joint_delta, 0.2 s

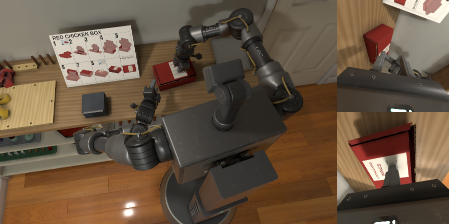R joints 95 7 -113 86 -62 0 81, 567 -55 80, 13 8 -99, -99 3 -13, 0. L joints 43 41 -99 140 62 -55 -65, 470 115 154, 83 -45 -34, 37 -2 93, 40. Torso joints 798. Base. Camera -205 249 1226, 43 -13 -90, -33 -94 -3

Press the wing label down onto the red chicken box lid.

R505503505511494501507501 L499500501501501500498500 B500500500
